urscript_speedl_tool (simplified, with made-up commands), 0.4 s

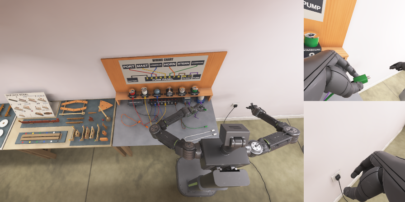R 856 1441 726, -33 81 48, 91 14 39, 12, tips 13 22 105, 13 57 106, 5 36 62, -9 33 56, -18 33 50. L 380 1291 637, 85 49 -21, -24 0 -97, 2, tips 13 -30 104, 14 -51 105, 6 -38 52, -9 -37 47, -18 -35 43. Base. Camera 1538, -6 87 50, 100 6 0

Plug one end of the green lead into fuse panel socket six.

right: speedl(in_tool([0.000, 0.000, 0.000, 0.00, 0.00, 0.00]), a=5)
right: rq_move(218)
right: set_thumb([0.000, 0.000, 0.000])
right: set_index([0.000, 0.000, 0.000])
right: set_middle([0.000, 0.000, 0.000])
right: set_ring([0.000, 0.000, 0.000])
right: set_little([0.000, 0.000, 0.000])
left: speedl(in_tool([0.180, -0.022, -0.181, -0.01, 0.08, 0.01]), a=5)
left: rq_move(254)
left: set_thumb([0.000, 0.000, 0.000])
left: set_index([0.000, 0.000, 0.000])
left: set_middle([0.000, 0.000, 0.000])
left: set_ring([0.000, 0.000, 0.000])
left: set_little([0.000, 0.000, 0.000])
set_base([0.000, 0.000, 0.000])
